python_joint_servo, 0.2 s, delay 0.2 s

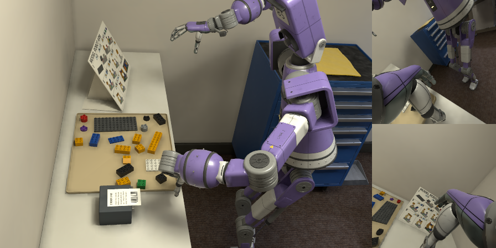R joints 0 113 18 132 47 -46 79, 475 -274 1206, 39 0 -92, 92 0 39, 96, tips 15 -12 123, 21 106 124, 4 106 125, -13 107 122. L joints 77 64 -80 83 118 -77 -100, 396 302 930, 1 0 -100, 34 94 0, 71, tips 15 -4 125, 24 -90 126, 6 -90 125, -10 -40 66. Torso joints 508. Base. Camera 403 1284 1990, 1 -79 -62, -99 -10 11
right.servo_j([0.008, 1.974, 0.307, 2.310, 0.826, -0.803, 1.385])
right.gripper.move(0.096)
right.move_thumb(0.015, -0.012, 0.123)
right.move_index(0.021, 0.106, 0.124)
right.move_middle(0.004, 0.106, 0.125)
right.move_ring(-0.013, 0.107, 0.122)
left.servo_j([1.342, 1.117, -1.398, 1.454, 2.053, -1.341, -1.750])
left.gripper.move(0.071)
left.move_thumb(0.015, -0.004, 0.125)
left.move_index(0.024, -0.090, 0.126)
left.move_middle(0.006, -0.090, 0.125)
left.move_ring(-0.010, -0.040, 0.066)
torso.move(0.508)
base.move(0.000, 0.000, 0.000)

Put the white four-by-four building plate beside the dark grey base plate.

right.servo_j([0.004, 1.976, 0.310, 2.310, 0.825, -0.803, 1.389])
left.servo_j([1.342, 1.116, -1.398, 1.450, 2.053, -1.343, -1.753])
left.move_thumb(0.015, -0.003, 0.124)
left.move_index(0.024, -0.089, 0.126)
left.move_middle(0.006, -0.089, 0.125)
left.move_ring(-0.010, -0.040, 0.065)
base.move(0.043, -0.061, 0.089)
